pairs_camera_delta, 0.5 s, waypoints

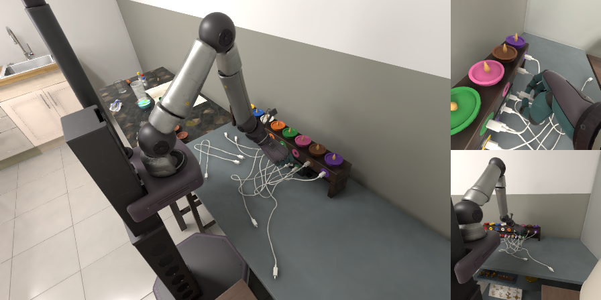R 250 41 978, 48 48 73, 54 49 -68, 1, tips 17 35 106, 19 58 108, 6 45 63, -10 42 56, -22 42 51. Base. Camera 801, -13 -75 -65

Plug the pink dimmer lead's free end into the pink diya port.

position x=+5 y=-2 z=+2 rotation rx=+0.1 ry=+0.0 rz=+0.0 grip=-1 thumb thumb_x=+3 thumb_y=+22 thumb_z=-16 index index_x=+5 index_y=-23 index_z=-17 middle middle_x=+0 middle_y=+0 middle_z=+0 ring ring_x=-1 ring_y=+0 ring_z=+1 little little_x=+1 little_y=+0 little_z=+0 | base forward=+0 left=+0 turn_left=+0.0
